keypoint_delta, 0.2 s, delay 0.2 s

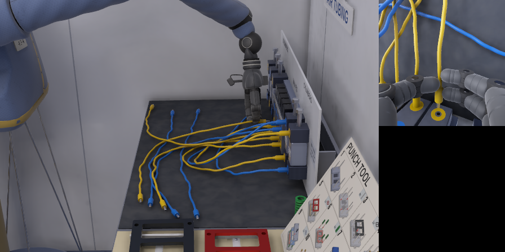R 196 768 1770, 4 93 -36, 2 36 93, 2, tips 0 -15 159, 15 7 161, -15 12 160. Base. Camera 821, -1 40 92, 100 3 0

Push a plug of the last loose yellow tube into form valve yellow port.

R504497501501502505501498497t500503498i500496498m500498499 B500500500
